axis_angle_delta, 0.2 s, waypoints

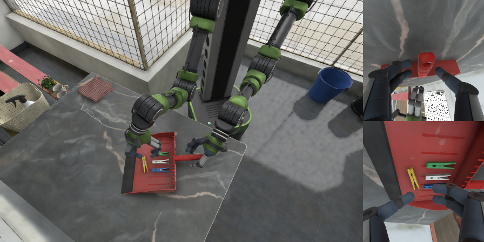R 571 -589 66, 33 8 -94, 3 99 10, 31, tips 0 -25 129, 12 24 131, -12 23 131. L 606 -417 54, 0 -66 -75, 97 -19 17, 46, tips 0 32 146, 12 -31 147, -12 -31 146. Camera 874 -507 767, -52 11 -84, 22 98 -1

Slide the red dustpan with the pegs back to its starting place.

right position: -2.5 5.1 2.0; rotation: 0.21 -0.70 -0.68 9.9; gripper: 3.4; thumb: 0.0 -0.1 0.0; index: 0.0 0.2 0.0; middle: 0.0 0.2 0.0
left position: -0.4 0.6 2.7; rotation: 0.05 0.01 1.00 0.5; gripper: 4.9; thumb: 0.0 0.2 0.0; index: 0.0 -0.2 0.0; middle: 0.0 -0.2 0.0
